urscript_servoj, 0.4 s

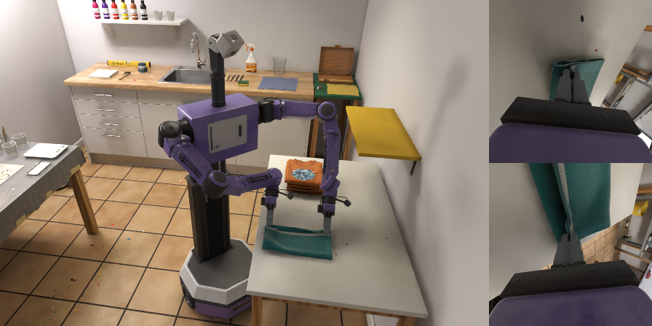R joints 64 -9 71 84 -2 129 7, 377 66 42, 44 -39 -81, 61 -53 59, 4. L joints 103 47 30 95 -69 -3 -103, 554 254 39, 44 -38 -81, 61 -53 59, 7. Torso joints 810. Base. Camera 1299 -655 1094, -72 45 -53, 53 85 0
servoj([1.1252, -0.1641, 1.2328, 1.4631, -0.0427, 2.2499, 0.1156]) # right
rq_move(244) # right
servoj([1.7914, 0.8180, 0.5182, 1.6580, -1.2104, -0.0605, -1.7915]) # left
rq_move(237) # left
set_torso([0.810])
set_base([0.000, 0.000, 0.0000])

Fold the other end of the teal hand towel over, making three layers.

servoj([1.1320, -0.1651, 1.2287, 1.4637, -0.0428, 2.2550, 0.1136]) # right
rq_move(203) # right
servoj([1.8119, 0.7932, 0.4884, 1.6608, -1.2062, -0.0397, -1.7721]) # left
rq_move(218) # left
